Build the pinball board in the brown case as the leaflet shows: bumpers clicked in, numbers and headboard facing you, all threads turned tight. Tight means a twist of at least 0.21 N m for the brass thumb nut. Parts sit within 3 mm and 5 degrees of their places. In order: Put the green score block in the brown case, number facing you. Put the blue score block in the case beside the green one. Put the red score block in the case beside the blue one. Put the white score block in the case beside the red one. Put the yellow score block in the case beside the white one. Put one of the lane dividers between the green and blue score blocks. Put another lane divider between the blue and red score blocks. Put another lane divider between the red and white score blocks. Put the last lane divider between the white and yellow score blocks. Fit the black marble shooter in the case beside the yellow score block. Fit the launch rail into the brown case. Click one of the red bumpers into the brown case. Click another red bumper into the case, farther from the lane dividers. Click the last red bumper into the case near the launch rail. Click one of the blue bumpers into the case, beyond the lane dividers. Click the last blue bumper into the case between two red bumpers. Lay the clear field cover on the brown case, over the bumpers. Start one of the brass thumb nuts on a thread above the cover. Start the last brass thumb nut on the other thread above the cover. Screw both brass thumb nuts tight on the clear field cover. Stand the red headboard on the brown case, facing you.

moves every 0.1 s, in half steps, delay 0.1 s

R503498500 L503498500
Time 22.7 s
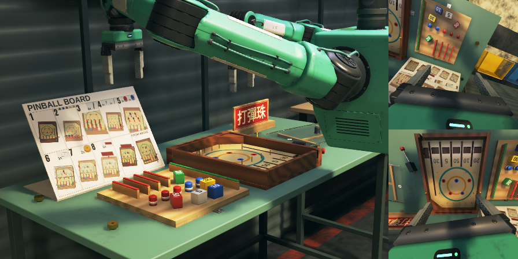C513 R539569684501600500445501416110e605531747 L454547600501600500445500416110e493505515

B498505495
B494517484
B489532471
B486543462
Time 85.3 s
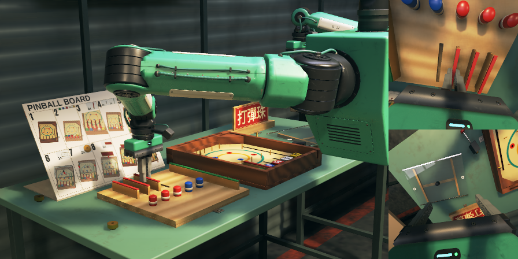C513 R602569758501600500414501449110e684538723 L462625621501600500432500427007e466532535

L507446500
L526432505e504466501
L549430513e505462511
L581446527e505468529
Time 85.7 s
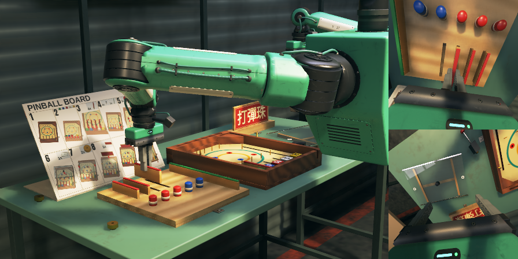C513 R602569758501600500414501449110e684538723 L464615622501600500432500427007e466527533

L606470536e504478548
L624488541e505486568
L630496543e508488579
L631500541e512490587
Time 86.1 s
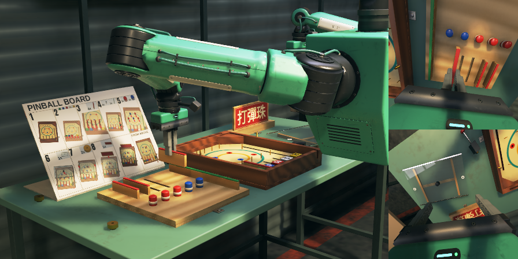C513 R602569758501600500414501449110e684538723 L485607629500600500432500427007e467522542

L632498544e516492592
L632498544e524496602
L632500544e530494606
L630498543e540496610
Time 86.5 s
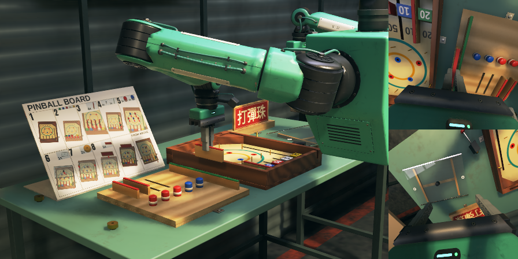C513 R602569758501600500414501449110e684538723 L513607639500600500432500427007e471519561

L630498543e545498609
L627498540e552502606
L621500539e556504600
L597502531e549504578
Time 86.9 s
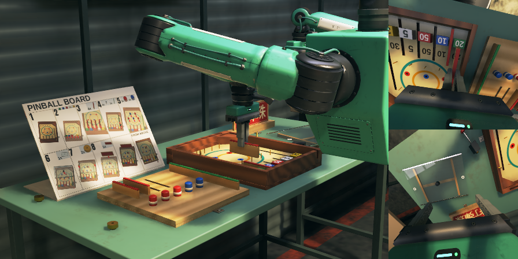C513 R602569758501600500414501449110e684537723 L540607649500600500432500427007e480518584

L569506522
L538520511
L515532503
L503528499
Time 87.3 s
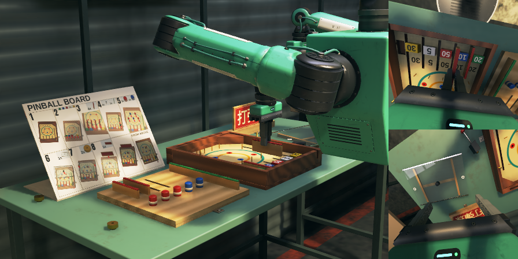C513 R602569758501600500414501449110e684538723 L556609654501600500432500427007e489519598

L499516497
L499506497
hold
hold
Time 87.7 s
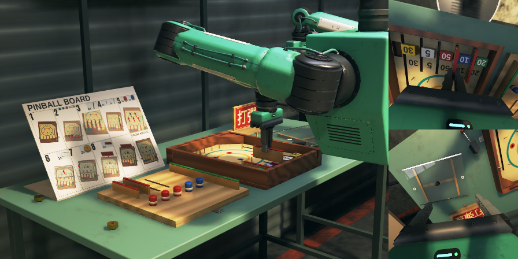C513 R602569758501600500414501449110e684538723 L557613654501600500432501427007e489522599

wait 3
L499498497
hold
hold
L499498497
hold
hold
L501504496
L502514494
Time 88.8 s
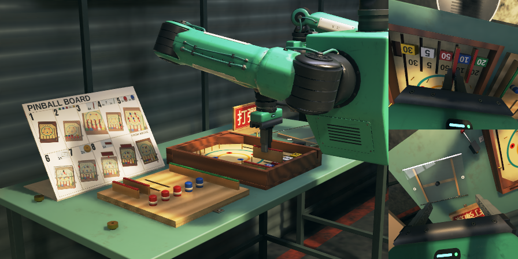C513 R602569758501600500414501449110e684538723 L556613654501600500432501427007e489522599

L502526494
L501536496
L499534497
L499526497
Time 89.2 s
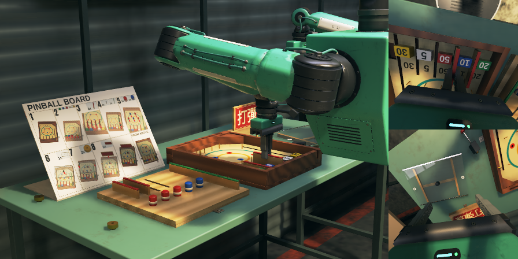C513 R602569758501600500414501449110e684538723 L557620653501600500432501427007e489526600

L499516497e506510509
L499512497e502504504
L499506497
hold
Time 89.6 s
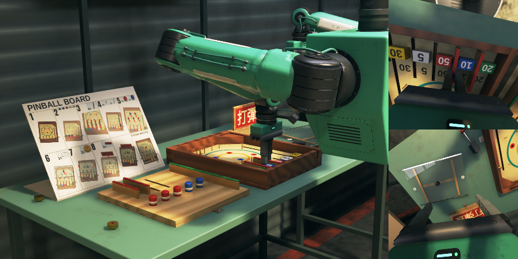C513 R602569758501600500414501449110e684538723 L557623654501600500432501427007e489528601

hold
hold
L499500497500500500511
hold
hold
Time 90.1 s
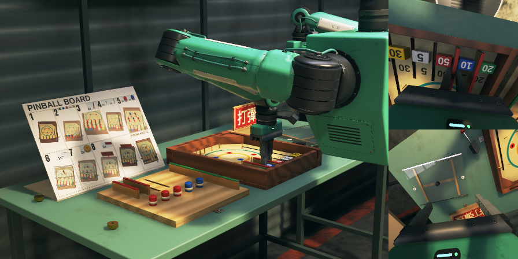C513 R602569758501600500414501449110e684538723 L556624654501600500432501427019e489528601

hold
L501494498
L501486498
L499472497
L494454494
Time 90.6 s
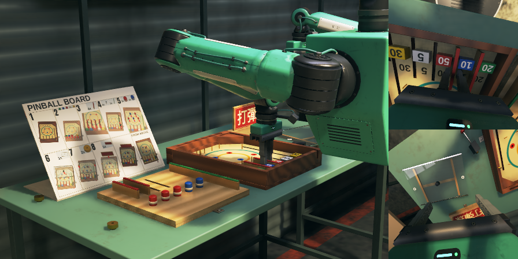C513 R602569758501600500414501449110e684538723 L557623654501600500432501427018e489527601

L477450487
L454464479
L424482467500500500507e458486436
L396494455e450490416
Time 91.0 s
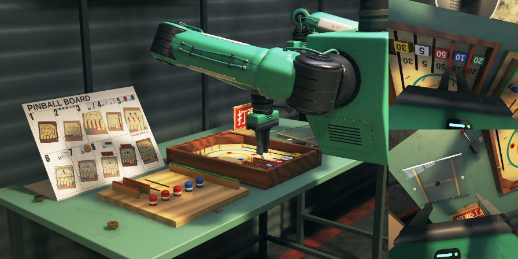C513 R602569758501600500414501449110e684538723 L552614652501600500432501427018e486523595

L380498450e445496399
L373500445e447504391
L372498447e454504388
L371498446e465504393
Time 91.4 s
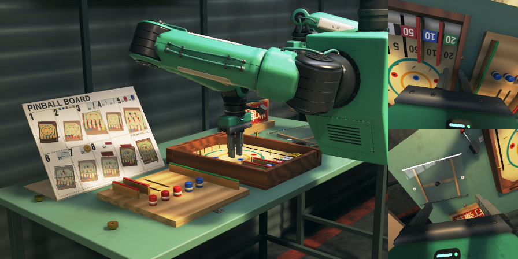C513 R602569758501600500414501449110e684538723 L528614642501600500432501427025e474521574

L371500448e473504399
L371500448
L372500447
L370504446
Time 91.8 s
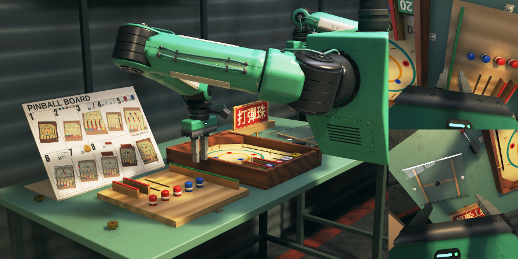C513 R602569758501600500414501449110e684538723 L500614632501600500432501427025e468522551

L372508447e494516429
L372514447e497514438
L382514453e499514454
L399514457
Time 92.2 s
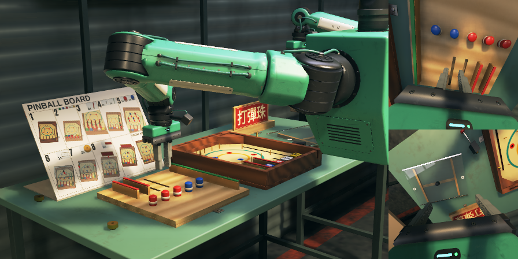C513 R602569758501600500414501449110e684538723 L473616621501600500432501427025e466525534

L426510470
L456504480
L481500492
L495498497
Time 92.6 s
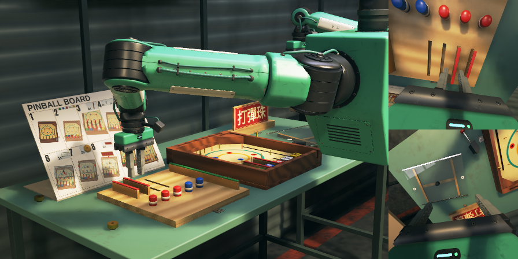C513 R601569758501600500414501449110e684538723 L456618614501600500432501427025e466528527

hold
hold
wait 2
L503500499
hold
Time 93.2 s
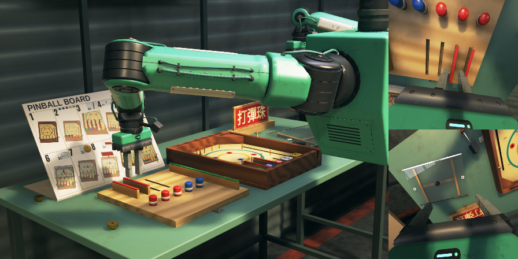C513 R602569758501600500414501449110e684538723 L455618614501600500432500427025e466528527

hold
hold
L502504497
L502512497
L502524497
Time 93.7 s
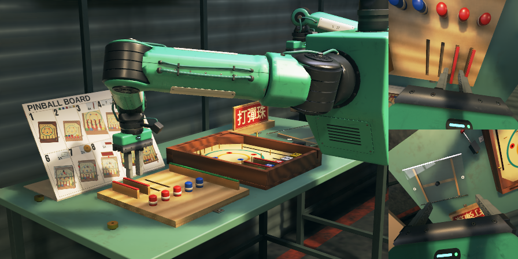C513 R602569758501600500414501449110e684538723 L456619614500600500432500427025e466529527

L501530498
L501524498
L500514500
hold
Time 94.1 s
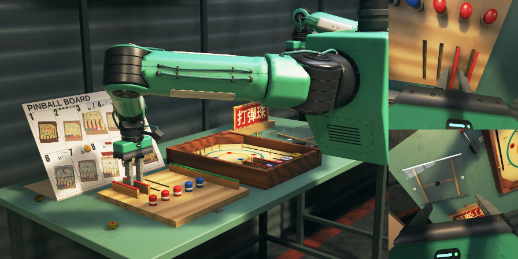C513 R602569758501600500414501449110e684538723 L456625614501600500432500427025e466531528

L499500497
L499498497500500500475
hold
hold
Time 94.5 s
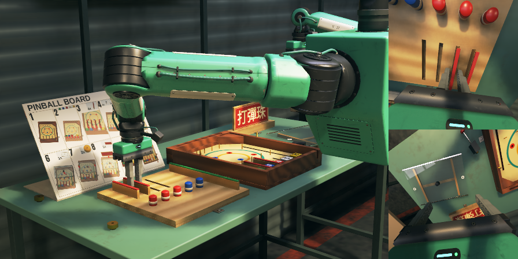C513 R602569758501600500414501449110e684538723 L455625614501600500432500427009e466532529

hold
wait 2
L501490498e500492507
L504478498e502484501
L504456498
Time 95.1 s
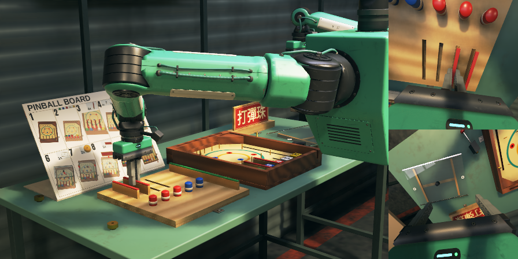C513 R601569758501600500414501449110e684538723 L455624614501600500432500427007e466531529

L507438500
L525422509
L550422519
L581442534e503466531
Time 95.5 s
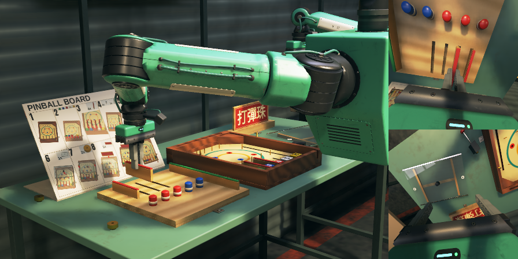C513 R602569758501600500414501449110e684538723 L459611616500600500432500427007e467526527

L608466547e502470554
L624486555e502478573
L630496557e504484584
L631500555e507486591
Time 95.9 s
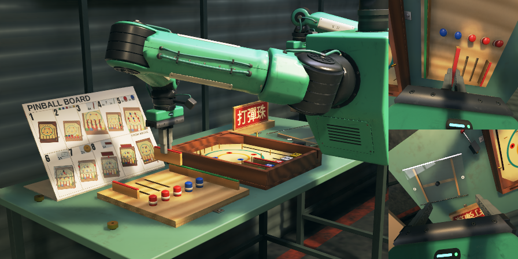C513 R602569758501600500414501449110e684538723 L482604626500600499432500427007e468520536

L631498555e513488600
L628498556e520490607
L630500557e527492611
L630498557e535496614
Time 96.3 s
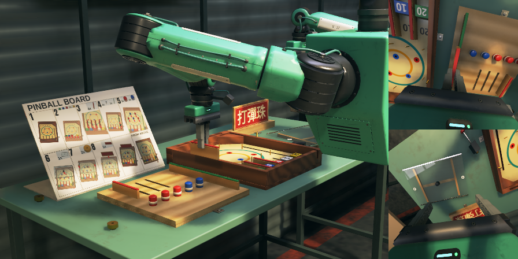C513 R602569758501600500414501449110e684538723 L509605638500600499432500427007e470516556

L628498556e542496614
L628498556e551498615
L628498556e559502613
L629498554e567502609
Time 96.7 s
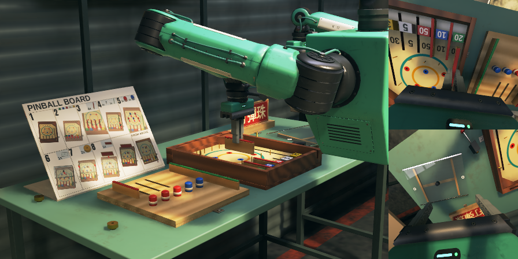C513 R602569758501600500414501449110e684538723 L537604651501600499432500427007e479514581

L623500553
L604502545
L581510534
L547528519
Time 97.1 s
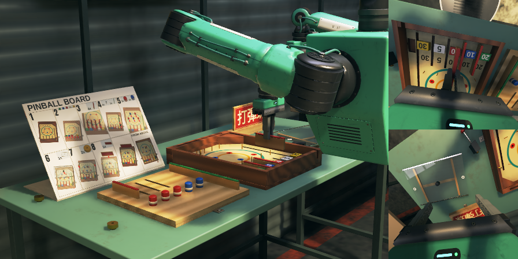C513 R602569758501600500414501449110e684538723 L561605661501600499432500427007e494515602

L522544507
L504540501e509522515
L501524498
hold
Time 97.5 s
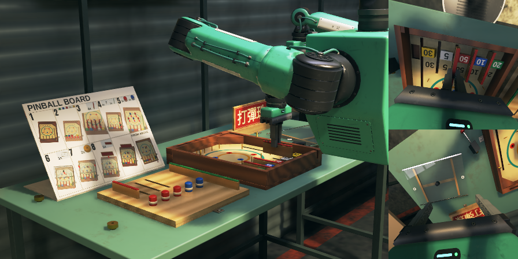C513 R601569758501600500414501449110e684538723 L566613664501600499432500427007e498520608

L499500497
hold
hold
hold
hold
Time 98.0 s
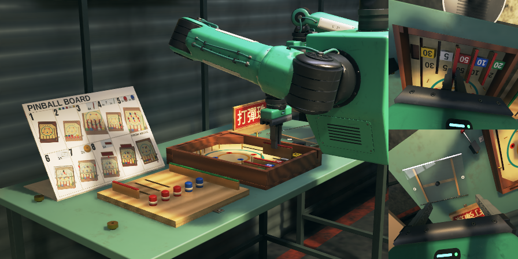C513 R602569758501600500414501449110e684538723 L566613664501600500432501427007e499521609

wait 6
L499506494
L500514493
L501526496
L499534497
L499534497
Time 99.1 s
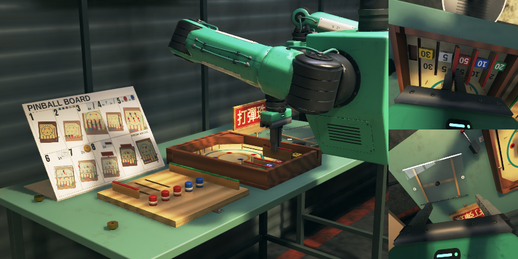C513 R602569758501600500414501449110e684538723 L566616663501600500432501427007e499522609

L499526497
L501518496
L499514497
hold
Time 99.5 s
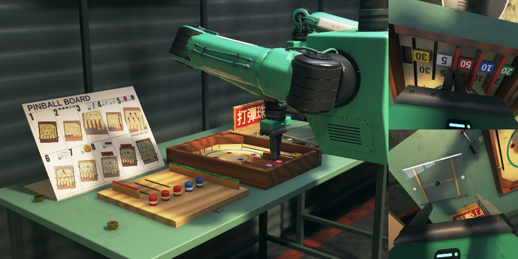C513 R602569758501600500414501449110e684538723 L566622663501600500432501427007e499526610

hold
hold
L499502497500500500511
hold
hold
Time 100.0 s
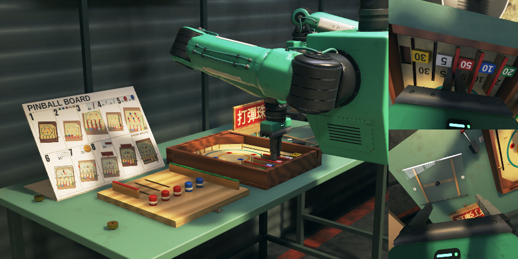C513 R602569758501600500414501449110e684538723 L565623663501600500432501427015e499527610

L502496497
L502492497
L502486497
L498472496
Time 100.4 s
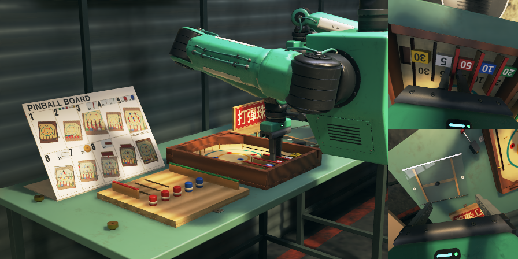C513 R602569758501600500414501449110e684538723 L566623663501600500432501427018e499527610

L494454494e498472492
L479450488e489468481
L459464478e471476464
L430482464500500500507e451484444
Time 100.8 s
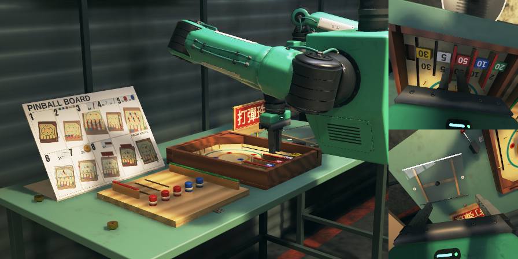C513 R602569758501600500414501449110e684537723 L564616662501600500432501427018e497522608

L406494450
L390498442
L384500440
L382498439e442496399
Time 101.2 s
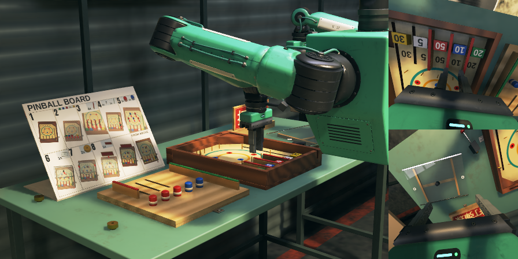C513 R602569758501600500414501449110e684538723 L545614653501600500432501427025e485519592

L382498439e448494394
L382498439e455500394
L379500440e462504394
L381498441e471506399
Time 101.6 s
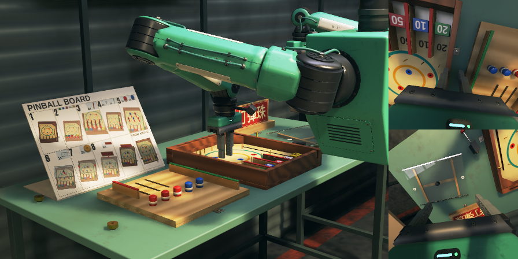C513 R602569758501600500414501449110e684538723 L520614641501600500432501427025e473519569

L382498439e477508401
L382498439e482512404
L379500440e487514407
L379502440e493512416
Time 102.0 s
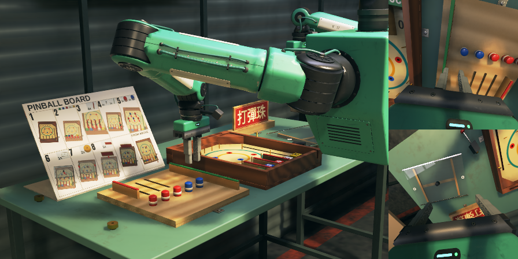C513 R602569758501600500414501449110e684538723 L495614629501600500432501427025e468520547

L379504440e496516426
L381508441e499520437
L383514442e500518445
L394516447e500520460
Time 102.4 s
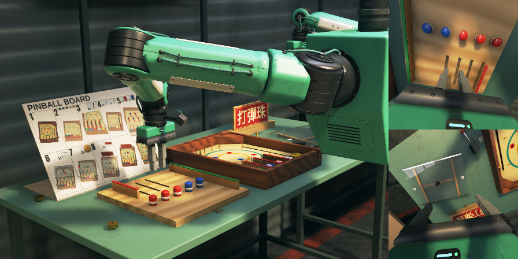C513 R602569758501600500414501449110e684538723 L469615617501600500432500427025e467523530

L414512455e500516474
L440508468
L466504482
L486500493
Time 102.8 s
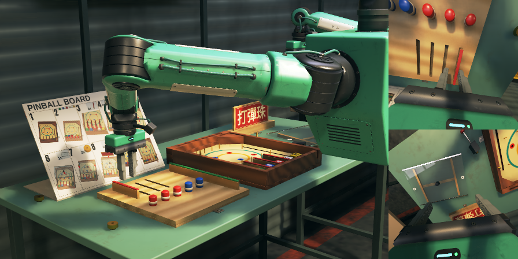C513 R601569758501600500414501449110e684538723 L450618607501600500432500427025e467526522

hold
hold
hold
hold
hold
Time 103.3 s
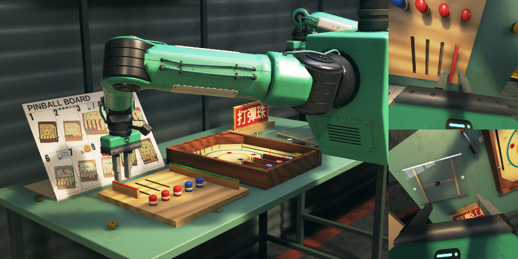C513 R602569758501600500414501449110e684538723 L448618607501600499432500427025e467527522

L503498499
hold
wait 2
L503506499
L504514498e497518505
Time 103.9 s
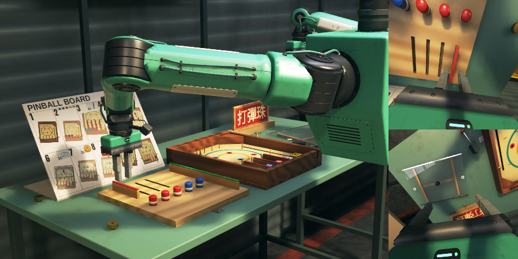C513 R602569758501600500414501449110e684538723 L449618607500600500432500427025e467527522

L504524498e495532504
L501530498
L499526497
L501514498
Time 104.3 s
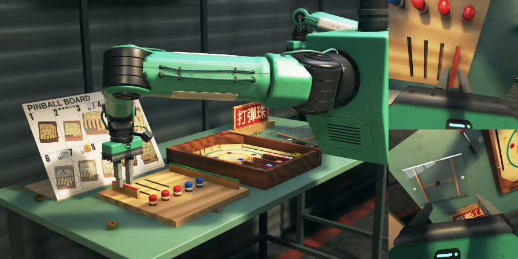C513 R601569758501600500414501449110e684537723 L449624607501600499432500427025e467531522

L501504498
hold
L501498498500500500475
hold
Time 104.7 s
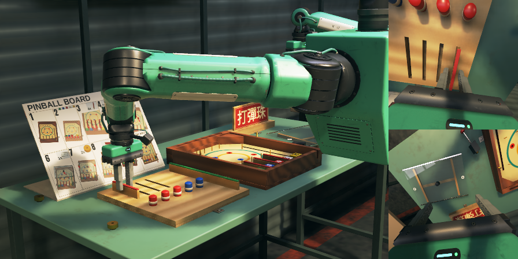C513 R602569758501600500414501449110e684538723 L449625607501600499432500427025e466532522

hold
hold
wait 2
L501490498
L501480498
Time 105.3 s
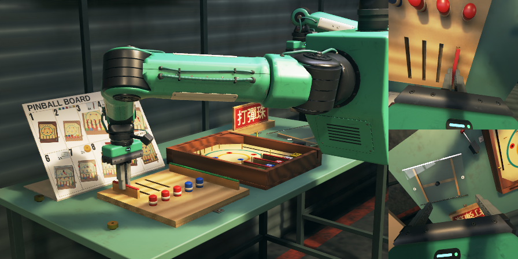C513 R602569758501600500414501449110e684538723 L449625607501600499432500427007e466532523

L503462499
L508448503
L522434510
L544430520e503468509
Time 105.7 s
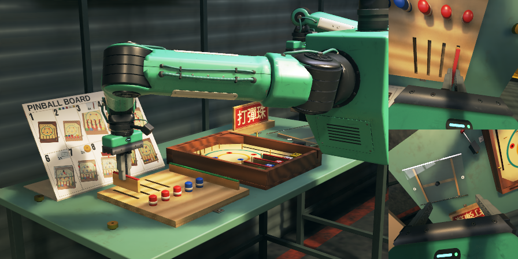C513 R602569758501600500414501449110e684538723 L450617607500600500432500427007e467530521

L572448536e501468527
L598472548e498478547
L613488558e496484564
L620494562e496486574
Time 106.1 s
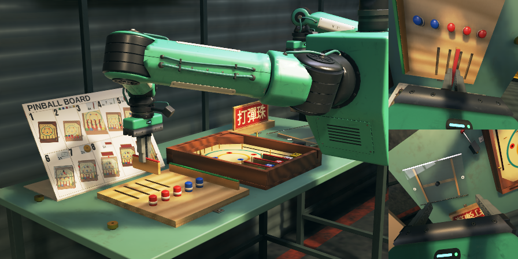C513 R602569758501600500414501449110e684538723 L466607616500600499432500427007e467524525

L622498562e500488584
L621500560e504488592
L621498560
L622498562
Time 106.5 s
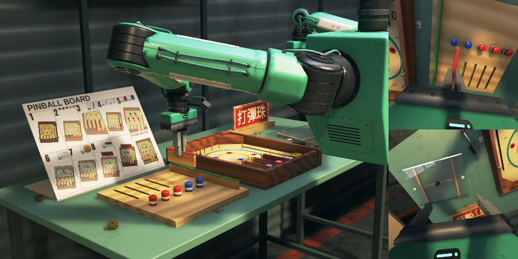C513 R602569758501600500414501449110e684538723 L492607629500600499432499427007e467521542

L622500562e521494610
L620498562e529492612
L620498562e536496612
L621498560e543500612
